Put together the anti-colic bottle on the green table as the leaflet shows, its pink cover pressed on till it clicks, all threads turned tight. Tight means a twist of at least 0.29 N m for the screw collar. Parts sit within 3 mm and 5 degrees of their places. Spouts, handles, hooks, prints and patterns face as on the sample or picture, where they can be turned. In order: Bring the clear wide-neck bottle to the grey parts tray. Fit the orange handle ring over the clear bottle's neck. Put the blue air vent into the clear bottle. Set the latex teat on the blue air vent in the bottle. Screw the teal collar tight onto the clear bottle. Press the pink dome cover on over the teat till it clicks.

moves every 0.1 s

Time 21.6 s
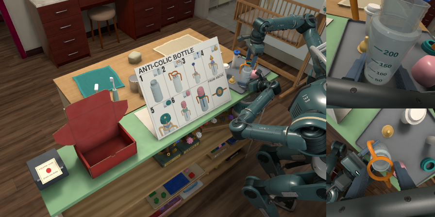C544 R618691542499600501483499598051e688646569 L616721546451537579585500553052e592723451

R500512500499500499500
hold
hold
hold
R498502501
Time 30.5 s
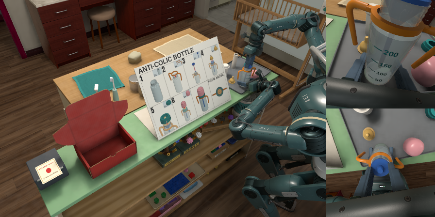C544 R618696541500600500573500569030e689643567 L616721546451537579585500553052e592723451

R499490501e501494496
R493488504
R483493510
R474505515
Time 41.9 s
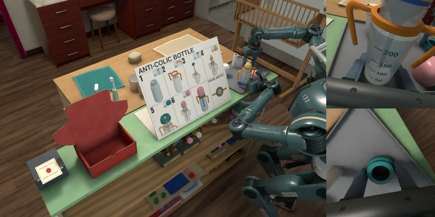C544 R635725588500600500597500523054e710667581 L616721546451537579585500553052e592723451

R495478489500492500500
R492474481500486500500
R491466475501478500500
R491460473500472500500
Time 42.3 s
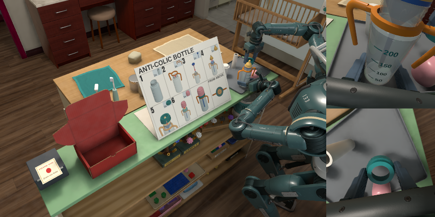C544 R631712579499600500588500548054e708663580 L616721546451537579585500553052e592723451

R491457474500467499500
R492457475500465499500
R492459475500464500500e487481491
R492462474500464500500e486481490
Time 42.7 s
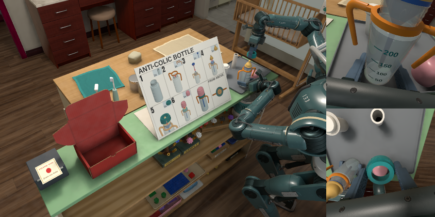C544 R628693567500600500550500587054e702656577 L616721546451537579585500553052e592723451

R489465468500464500500e482483489
R486472464500466500500e478485489
R483481459500468500500e475487488
R482490458500473500500e475489488
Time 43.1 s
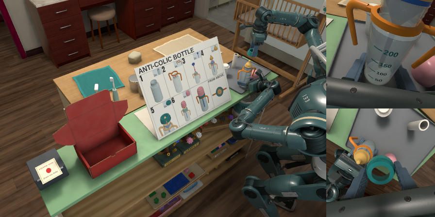C544 R621682551500600500502500600054e693648572 L616721546451537579585500553052e592723451

R485499465500481500500
R489506475500488500500
R495515488
R498522497500499500500
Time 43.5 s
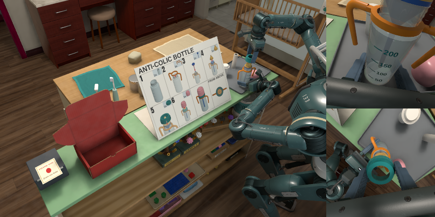C544 R618687541500600500486500599054e686648569 L616721546451537579585500553052e592723451

R500522500
R500517500
R500510501
hold
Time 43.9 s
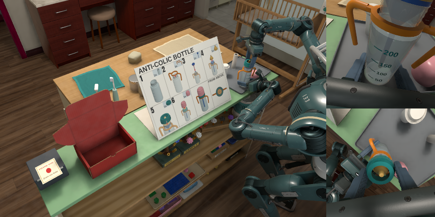C544 R618693542500600500486500599054e686651571 L616721546451537579585500553052e592723451

R500500500
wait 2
R500504500
R499508500
R499509501e501501501
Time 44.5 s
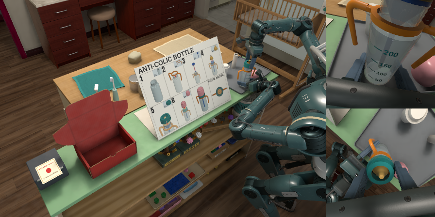C544 R617694542500600501486499599054e686651572 L616721546451537579585500553052e592723451

R500508500e502500500
hold
hold
hold
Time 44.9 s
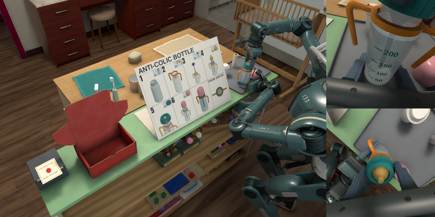C544 R617696542500600501486500599054e686651572 L616721546451537579585500553052e592723451

R500503500
R500506500499503500500
R499505500499523500500
R499503500500544500500e503493497
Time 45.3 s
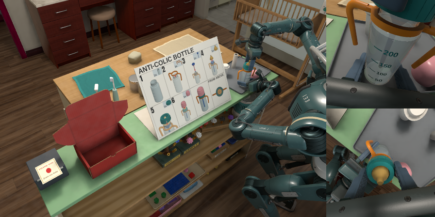C544 R617697542500600500501500600054e686652572 L616721546451537579585500553052e592723451

R499503500500552500500
R500503500499553500500e504490495
R500503500499554501500
R499503499500555500500
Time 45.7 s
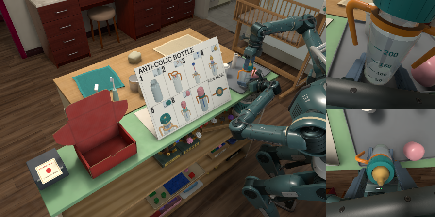C544 R618698542500600500573500569054e688647570 L616721546451537579585500553052e592723451

R499503499499555500500e502488493
R499503499499554501500
R499503499499554501500
R499503499499554501500e503488491
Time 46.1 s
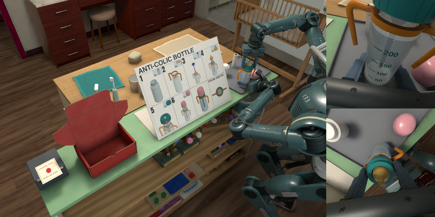C544 R618698542501600500600499493054e689642567 L616721546451536579585500553052e592723451

R499503499499555501500
R499503499500554501500
R499503500500554501500
R499503500499554501500e501497497
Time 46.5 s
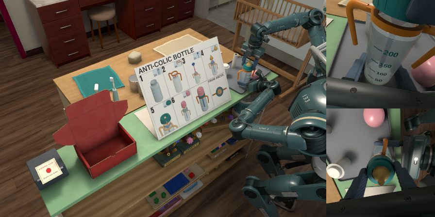C544 R618698542500600500562500421054e690637562 L616721546451536579585500553052e592723451

R499503500499554501500e500501501
R499503500500554500500e499502502
R499503499500555500500
R499503499499554501500e500501501
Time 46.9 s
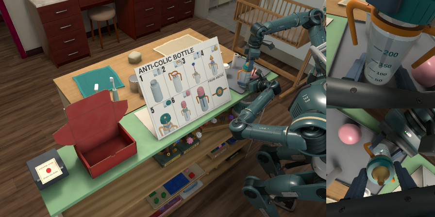C544 R618698542500600500484501401054e690636562 L616721546451537579585500553052e592723451

R499503500499554501500e500503502
R499503500499554500500e499502501
R499502499499555500500e499502502
R499502499499555501500
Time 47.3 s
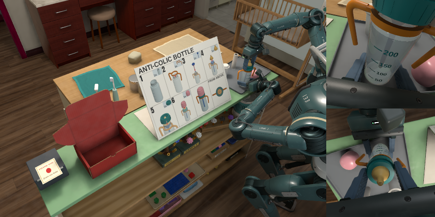C544 R618698542501600500417501444054e690637562 L616721546451537579585500553052e592723451

R499502500499555501500e500501501
R499502500499555501500e500503502
R499502500499554501500e500502501
R499502499500552501500
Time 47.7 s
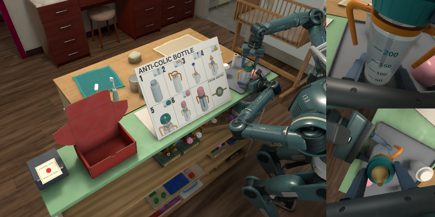C544 R618698542501600500401501513054e690637562 L616721546451537579585500553052e592723451

R499502500500543501500
R499502500500532501510
R499502500500517501500
hold
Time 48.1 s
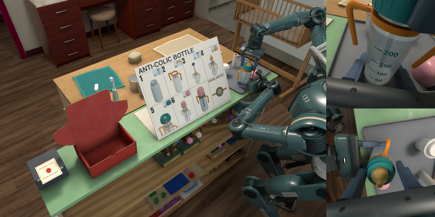C544 R617699542500600500425500566064e690635560 L616721546451537579585500553052e592723451

hold
R500500500500497500500
R500500500500479500500
R500500500500460500500
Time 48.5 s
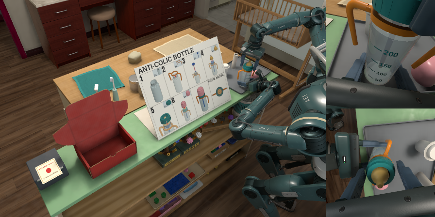C544 R617699542500600500417500556064e690636561 L616721546451537579585500553052e592723451

R500500500500452500500
R500500500500450500500
R500500500501451500500
R500500500501451500500e498509507
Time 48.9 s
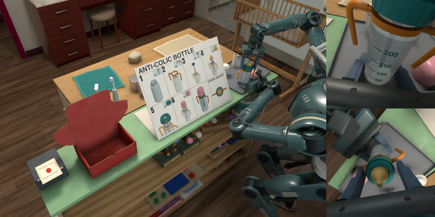C544 R617699542500600500401500484064e689642566 L616721546451537579585500553052e592723451

R500500500500450500500
R500500500500450500500
R500500501501450500500
R500500500500450500500e498508505
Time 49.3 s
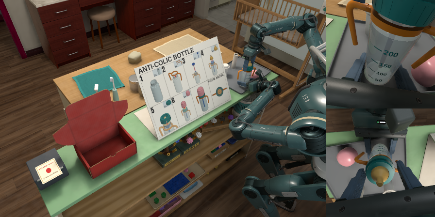C544 R617699542500600500433500426064e688646569 L616721546451537579585500553052e592723451

R500500500500450500500
R500500500501450500500
R500500500501450500500
R500500500500451500500
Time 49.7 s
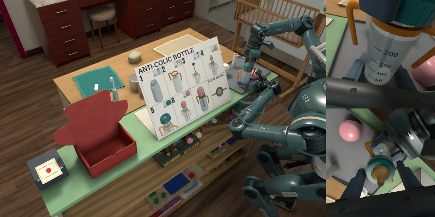C544 R617699542500600500512500401064e687651571 L616721546451537579585500553052e592723451

R500500500500451499500e498507503
R500500500500450500500
R500500500501450500500
R500500500501450500500
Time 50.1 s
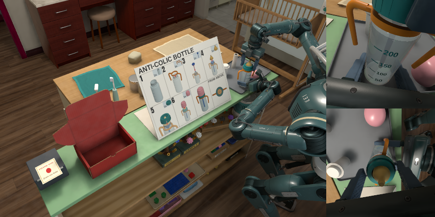C544 R617699542500600500578500437064e685655573 L616721546451537579585500553052e592723451

R500500500500450500500e498507503
R500501500500450500500
R500500500501450500500
R500500500501451499500
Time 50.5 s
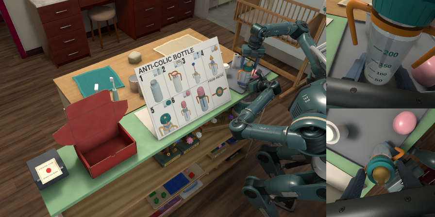C544 R617699542500600500600500509064e684658575 L616721546451537579585500553052e592723451

R500500500500451499500e497505501
R500500500500452500500
R500500500500460500500
R500500500500471500500
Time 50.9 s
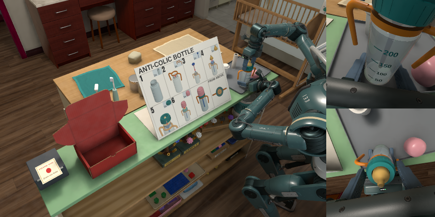C544 R617699542500600500571500571064e683661575 L616721546451537579585500553052e592723451

R500500500501484500500
hold
R500500499500499500500
R500500499500500500488
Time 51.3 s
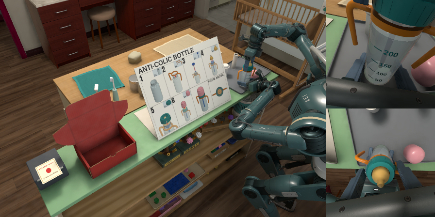C544 R617699542500600500560500580064e683662575 L616721546451537579585500553052e592723451

R500500500
hold
hold
hold
hold
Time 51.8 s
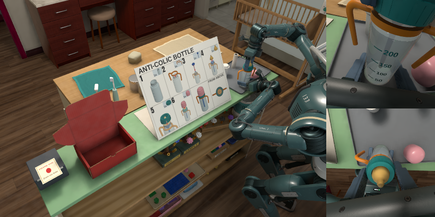C544 R617699542500600500560500580054e683662575 L616721546451537579585500553052e592723451

R500500500499522500500
R500500500499544500500e503492498
R499500500500551500500
R499500499500552500500
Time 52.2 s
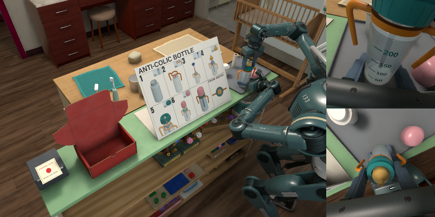C544 R617699542501600500592499539054e683659575 L616721546451537579585500553052e592723451

R500500500499552501500e504492498
R500500500499552501500
R500500500500552501500
R499500499500552501500e504490496
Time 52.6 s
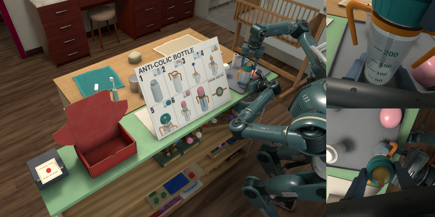C544 R617699542501600500588500452054e685656574 L616721546451537579585500553052e592723451

R499500499500552501500
R499500500499552501500
R500500500499552501500e504491497
R500500500500551501500
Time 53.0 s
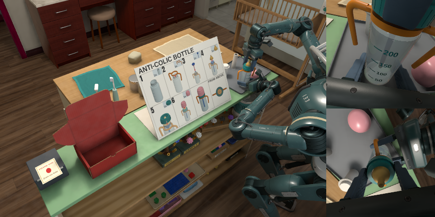C544 R617699542500600500528500404054e686652572 L616721546451537579585500553052e592723451

R500500499500552501500
R499500500500552501500e504489494
R499500500499552500500
R499500500499552500500
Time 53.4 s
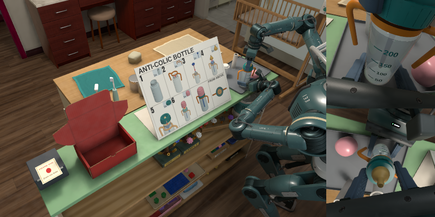C544 R617699542501600500450501413054e687647570 L616721546451537579585500553052e592723451

R499500499499551501500
R499500499499552501500e504488493
R499500499499552501500
R499500499499550501500
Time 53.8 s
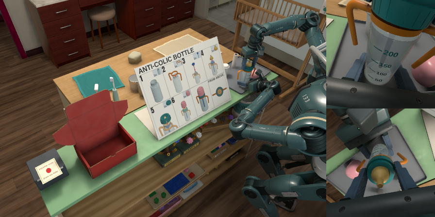C544 R617699542501600500403501474054e689643567 L616721546450537579585500553052e592723451

R499500500499541501500
R499500500499530501500
R499500500500516501500
R499500500500505501500
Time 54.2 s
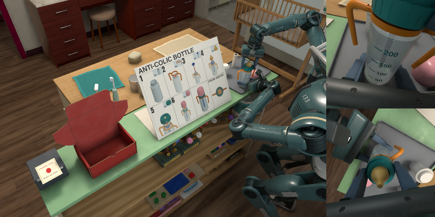C544 R617699542501600500401501511054e689640565 L616721546451537579585500553052e592723451

hold
hold
R500500500500514501500e503494496
R500500499500528501500
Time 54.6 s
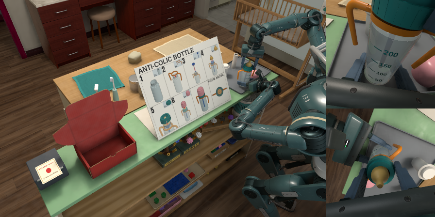C544 R617699542501600500402501521054e689639564 L616721546451537579585500553052e592723451

R499500499500533501500
R499500500500532501500
R499500500500520501500
hold
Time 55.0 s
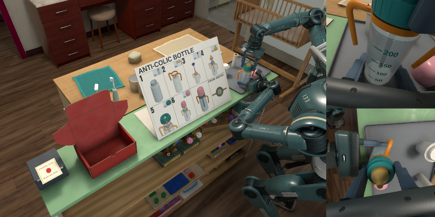C544 R617699542501600500420501560054e690636561 L616721546451536579585500553052e592723451

hold
R499500500500499501510
hold
hold
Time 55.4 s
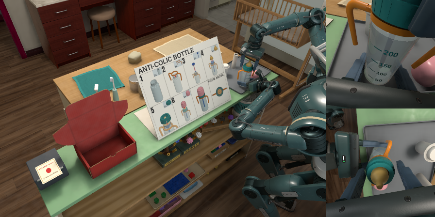C544 R617699542500600500420500560064e690636561 L616721546451537579585500553052e592723451

hold
R501500500500498500500
R501500500500485500500
R500500500500470500500
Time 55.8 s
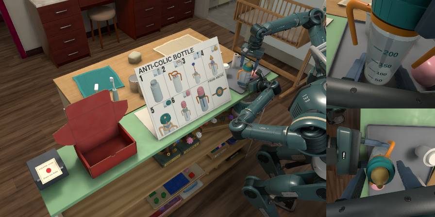C544 R617699542500600500411500546064e690637562 L616721546451537579585500553052e592723451

R500500500500464500500
R500499500501464500500e499507505
R500500500501464500500
R500500500500465500500
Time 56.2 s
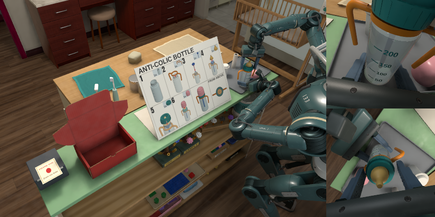C544 R617699541500600500400500492064e689641565 L616721546451537579585500553052e592723451

R500500500500468500500
R500499501500473500500
R500500500500484500500
hold
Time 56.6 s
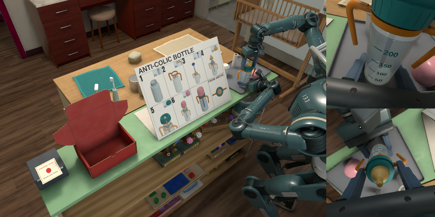C544 R617699542500600500408500460064e689644567 L616721546451537579585500553052e592723451

hold
R500500500500501500488
hold
hold
R499500500500500500500
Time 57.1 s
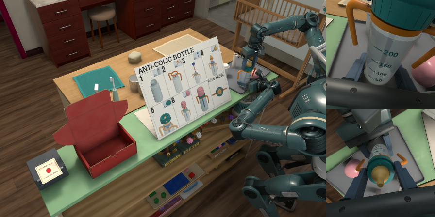C544 R617699542500600500408500461054e689644567 L616721546451537579585500553052e592723451

R500500500500502500500
R500500500500514500500e501494496
R500501499500527500500
R500501499500533500500
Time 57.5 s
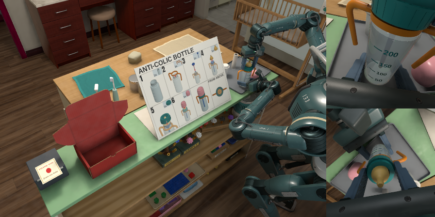C544 R617699542500600500402500481054e689642566 L616721546451537579585500553052e592723451

R500501500499532500500
R499501500499520500500
hold
hold
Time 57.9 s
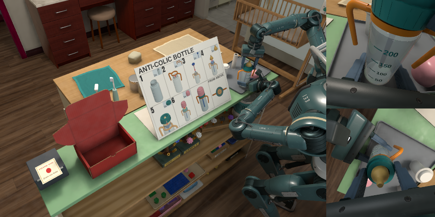C544 R617699542500600500401500512054e689640565 L616721546451537579585500553052e592723451

hold
R500501499500514500500
R500501499500529501500
R500501499500533501500e502490492
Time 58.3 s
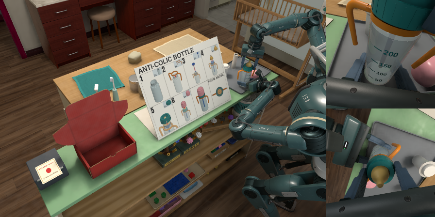C544 R618699542500600501406500533054e690638564 L616721546451536579585500553052e592723451

R499501500499532500500
R499501500499520500500
hold
hold
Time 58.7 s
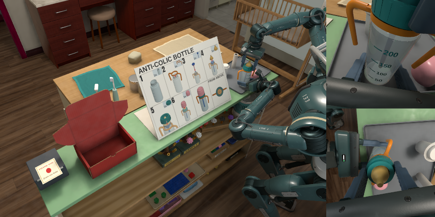C544 R617699542500600500420500560054e690636561 L616721546451537579585500553052e592723451

R499500499500500500510
hold
R500500500
hold
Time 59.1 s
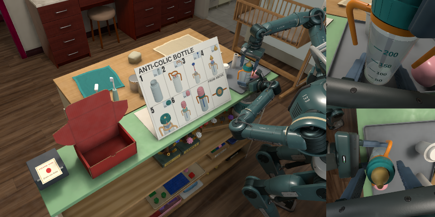C544 R617699541500600500420500560064e690636561 L616721546451537579585500553052e592723451

R500500500500497500500
R500500500500484500500
R500500500500471500500
R500500500500465500500
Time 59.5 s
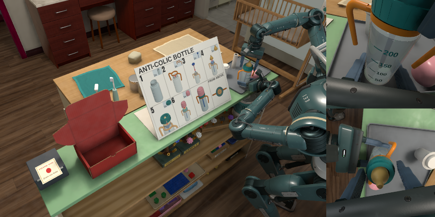C544 R617699541500600500408500540064e690638563 L616721546451537579585500553052e592723451

R500500501500464500500
R500500501500464500500e499507505
R500500500500465500500
R500499499500467500500
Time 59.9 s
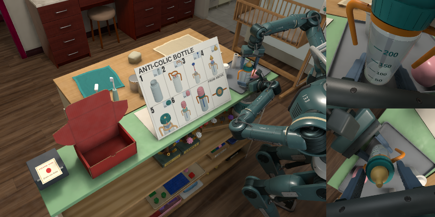C544 R617699542500600500401500486064e689641566 L616721546451537579585500553052e592723451

R500500500501473500500
R500500500501485500500
R500500500500495500500
hold
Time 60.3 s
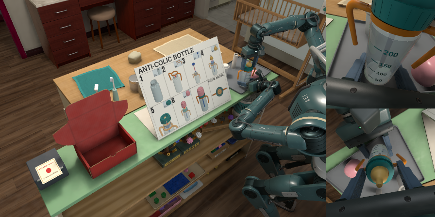C544 R617699542500600500408500460064e689643567 L616721546451537579585500553052e592723451

R500500500500500500488
hold
hold
hold
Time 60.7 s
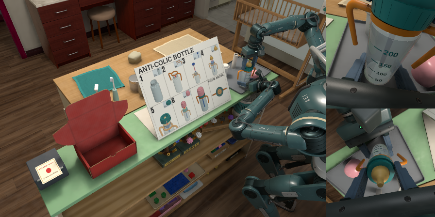C544 R617699542500600500408500460053e689643567 L616721546451537579585500553052e592723451

R500500500500503500500
R500500500499515500500
R499501500499528501500
R499501499500534501500
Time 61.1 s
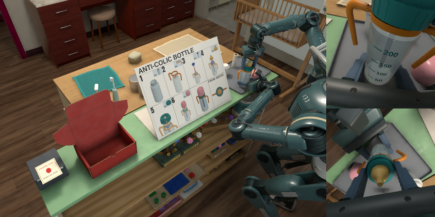C544 R618699542500600500401500486055e689642566 L616721546452537580586500552052e592723451

R499501499500533500497e502490493
R499501499499522501500
R499501499499509501500
hold
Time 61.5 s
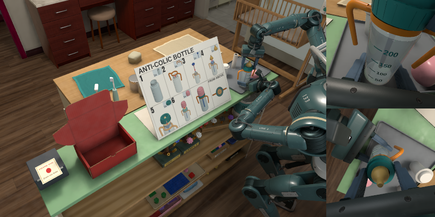C544 R617699542501600500401500511053e689640564 L616721546451537579585500552052e592723451

hold
hold
hold
R499500500500501501510
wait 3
